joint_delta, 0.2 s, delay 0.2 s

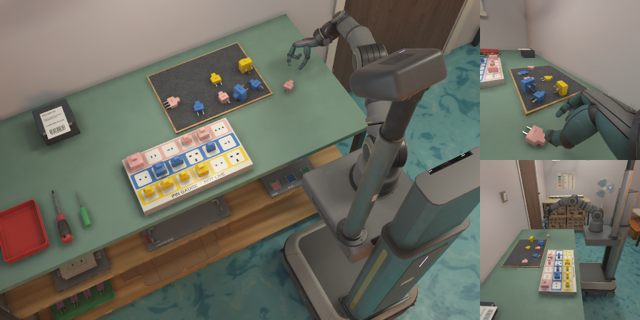R joints 17 56 -3 64 56 75 -64, 568 -7 79, -35 50 -79, 82 57 0, 16, tips 13 19 104, 13 59 105, 5 37 62. Torso joints 486. Base. Camera -448 663 1415, 48 -21 -85, -44 -90 -3

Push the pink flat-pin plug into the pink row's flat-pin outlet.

R493506505549514461459499t500499500i501499500m500500500 B500500500
